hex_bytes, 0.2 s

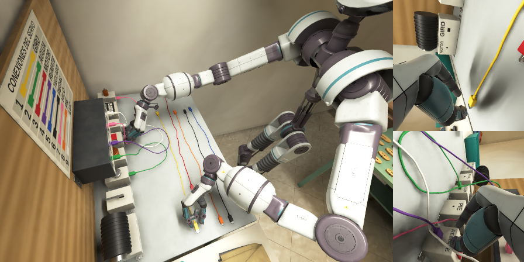R -260 784 580, -70 65 -30, 36 -4 -93, 10, tips 22 36 154, 23 79 155, 9 54 92. L 120 823 188, 26 65 -72, 93 5 37, 11, tips 21 -36 153, 23 -80 155, 9 -54 93. Base. Camera 869, 11 76 64, 99 -14 0

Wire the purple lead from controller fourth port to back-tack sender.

8517E0829800800800EC0800800800800800800800800800800800800800800800E7C800800800800800800800800800800800800
